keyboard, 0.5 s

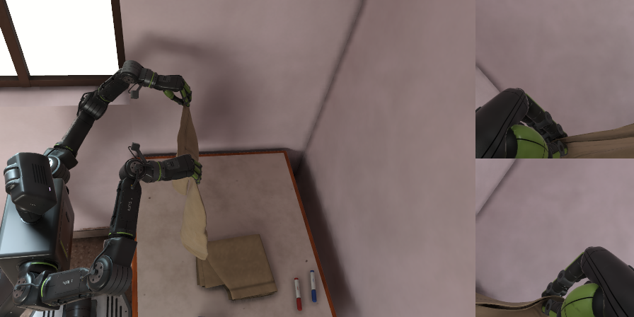R -2 1087 817, 52 82 21, 76 -57 31, 0, tips 16 39 125, 22 50 126, 9 51 126, -12 47 122, -28 49 110. L -54 1081 1133, 57 82 -3, -82 57 3, 0, tips 16 -39 125, 22 -51 126, 5 -49 126, -13 -47 122, -28 -49 109. Base. Camera 1673, 10 77 63, 99 -13 0

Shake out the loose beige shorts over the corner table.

-
